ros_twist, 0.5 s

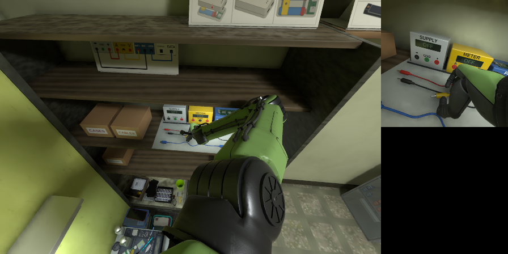R 363 -576 963, 39 -1 -92, 28 -95 13, 15, tips 17 26 106, 18 68 108, 6 44 75, -10 40 66. Base. Head -63 45. Camera 88 -73 1610, 32 -63 -71, -89 -46 0

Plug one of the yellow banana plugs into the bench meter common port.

twist: {linear: {x: 0.000, y: 0.001, z: -0.023}, angular: {x: 0.17, y: -0.08, z: 0.03}}
gripper: {position: 0.015}
thumb: {thumb_x: 0.000, thumb_y: 0.000, thumb_z: 0.000}
index: {index_x: 0.000, index_y: 0.000, index_z: 0.000}
middle: {middle_x: 0.000, middle_y: 0.000, middle_z: 0.000}
ring: {ring_x: 0.000, ring_y: 0.000, ring_z: 0.000}
cmd_vel: {linear: {x: 0.000, y: 0.000}, angular: {z: 0.000}}
head: {pan: 0.00, tilt: 0.00}
